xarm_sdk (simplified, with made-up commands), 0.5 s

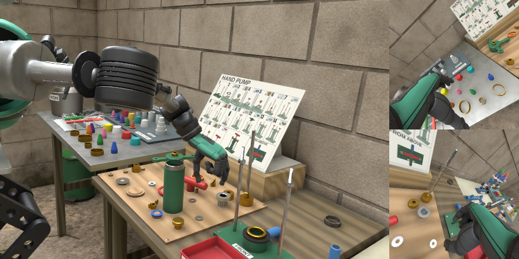R 524 -321 121, 0 -2 -100, 70 -71 2, 32, tips 15 13 124, 15 78 125, 6 43 74, -10 40 65, -21 39 59. L 384 349 242, 0 0 -100, -100 0 0, 96, tips 15 12 123, 21 -106 124, 4 -106 125, -12 -107 122, -28 -104 102. Camera -24 -956 501, 58 77 -27, 81 -59 6
right.set_servo_cartesian([524.1, -320.8, 121.3, 179.1, 1.0, 44.8])
right.set_gripper_position(284)
right.move_thumb(15.3, 13.5, 124.2)
right.move_index(15.2, 77.8, 125.5)
right.move_middle(6.3, 43.3, 73.8)
right.move_ring(-10.0, 40.0, 65.3)
right.move_little(-21.1, 39.0, 59.0)
left.set_servo_cartesian([384.5, 349.0, 241.7, 180.0, 0.0, -90.0])
left.set_gripper_position(850)
left.move_thumb(15.1, 12.0, 123.1)
left.move_index(21.1, -105.7, 124.2)
left.move_middle(4.0, -106.2, 125.3)
left.move_ring(-12.5, -106.9, 121.5)
left.move_little(-28.1, -104.4, 102.2)

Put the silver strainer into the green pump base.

right.set_servo_cartesian([605.1, -286.8, 73.2, 178.8, 0.8, 44.7])
right.set_gripper_position(283)
right.move_thumb(15.2, 13.8, 124.2)
right.move_index(15.2, 79.2, 125.5)
right.move_middle(6.3, 43.5, 74.5)
right.move_ring(-10.5, 40.1, 65.7)
right.move_little(-21.1, 39.0, 60.0)
left.set_servo_cartesian([383.9, 348.8, 241.3, 180.0, 0.0, -89.9])
